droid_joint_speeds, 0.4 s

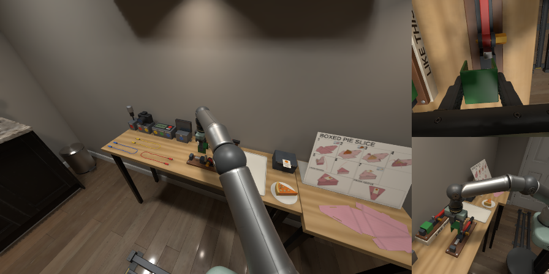R joints -40 57 -10 43 9 80 123, 603 418 138, 0 0 -100, -100 1 0, 47. Torso joints 502. Camera 14 180 688, 75 28 -60, 35 -94 0

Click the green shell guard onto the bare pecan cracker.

[-0.12, 0.18, 0.01, -0.11, 0.00, -0.07, 0.13, 0.68, 0.000]
